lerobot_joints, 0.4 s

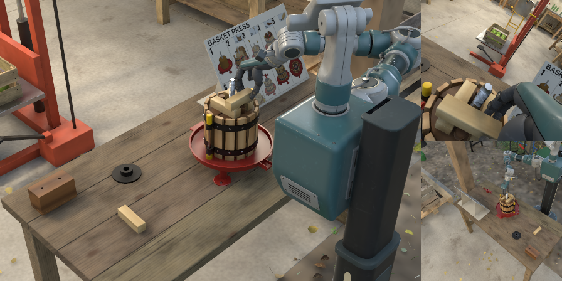R joints 81 79 -79 127 65 -61 58, 482 -220 252, 2 19 -98, 100 0 2, 25, tips 15 27 124, 24 67 125, 6 67 125, -10 43 56, -22 42 51. Torso joints 652. Base. Camera -572 988 1258, 57 -57 -59, -71 -71 0
{"j1.pos": 80.9, "j2.pos": 78.7, "j3.pos": -78.7, "j4.pos": 127.4, "j5.pos": 65.4, "j6.pos": -61.1, "j7.pos": 57.8, "grip.pos": 26, "thumb_x.pos": 14.9, "thumb_y.pos": 26.7, "thumb_z.pos": 124.3, "index_x.pos": 23.8, "index_y.pos": 66.7, "index_z.pos": 125.5, "middle_x.pos": 6.4, "middle_y.pos": 66.9, "middle_z.pos": 125.0, "ring_x.pos": -10.2, "ring_y.pos": 43.4, "ring_z.pos": 55.7, "little_x.pos": -22.1, "little_y.pos": 41.6, "little_z.pos": 50.7, "t1.pos": 652.2, "forward.pos": 0.0, "left.pos": 0.0, "turn_left.pos": 0.0}

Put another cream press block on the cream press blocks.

{"j1.pos": 80.9, "j2.pos": 78.7, "j3.pos": -78.7, "j4.pos": 127.5, "j5.pos": 65.3, "j6.pos": -61.1, "j7.pos": 57.8, "grip.pos": 34, "thumb_x.pos": 14.9, "thumb_y.pos": 22.6, "thumb_z.pos": 124.3, "index_x.pos": 23.8, "index_y.pos": 70.7, "index_z.pos": 125.6, "middle_x.pos": 6.5, "middle_y.pos": 70.9, "middle_z.pos": 125.2, "ring_x.pos": -10.2, "ring_y.pos": 41.4, "ring_z.pos": 57.7, "little_x.pos": -22.2, "little_y.pos": 40.6, "little_z.pos": 52.7, "t1.pos": 652.3, "forward.pos": 0.1, "left.pos": -0.2, "turn_left.pos": 0.0}
